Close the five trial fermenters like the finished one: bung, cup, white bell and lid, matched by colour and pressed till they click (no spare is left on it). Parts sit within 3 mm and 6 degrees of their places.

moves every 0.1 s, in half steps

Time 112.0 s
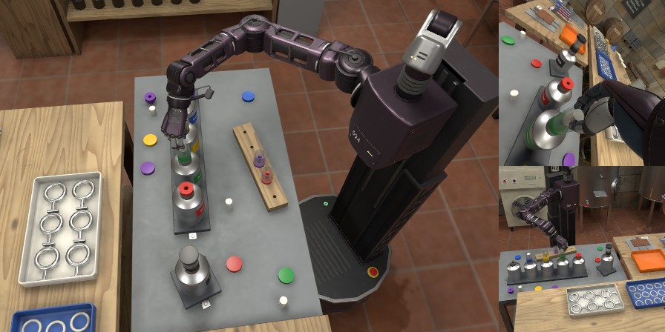C557 R458744430500600500477500403020t513519605i520551605m506552606r491536547l482535543e511702497

Rt500491499i501513500m500514499r500500501l500500501
Rt500490499i500513500m500517499r500497503l501498503
Rt500496500m500511500r500498505l500499503
Rt500501500m500503500r500499503l500498504
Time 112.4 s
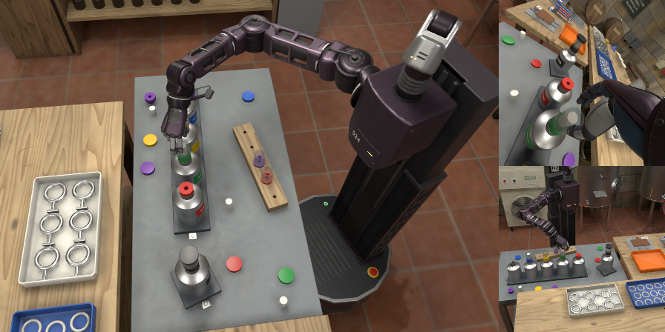C557 R458744430500600500477500403042t513511604i520564605m506567605r492534551l482534546e511702497

R509494491t500493500i499511500m500508500r500500502l500499503
R523488478t500486500i500516500m500514500r500500502l501499503
R542492458i500514500
R564506437r500500502
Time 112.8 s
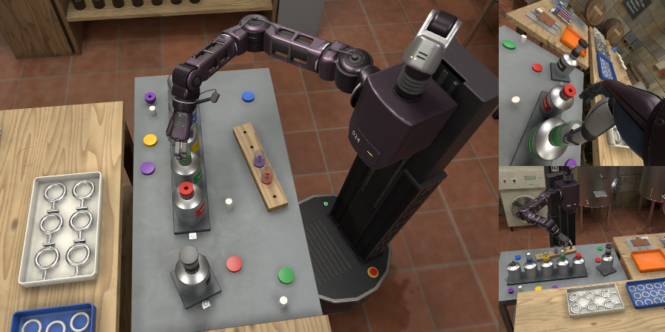C557 R464743424500600500476500403068t513499605i520580605m506579605r492534553l482533549e511701497

R578520422r500500502l500500501e491502486
R583528417e490506483
R581530418r500500502e486510474
R580534421r500500501e482514466
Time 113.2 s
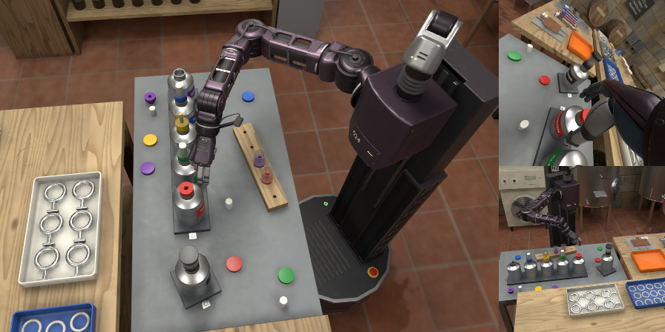C557 R481749408500600500477500403070t513497604i520581605m506581605r492533555l482533550e508703493

R580538421
R578540422
R578542422
R578544422
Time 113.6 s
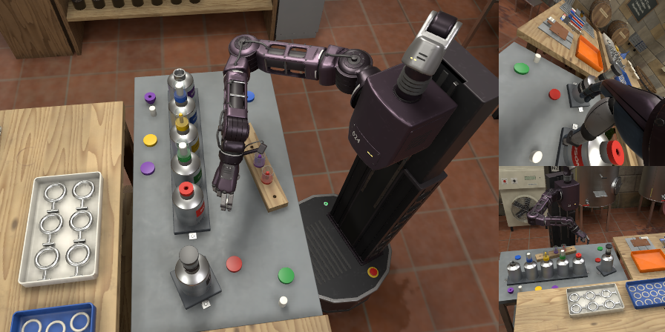C557 R497757392500600500477500403070t513497604i520581605m506581605r492533555l482533550e504708483

R579546424
R577548424
R576550425
R576552425
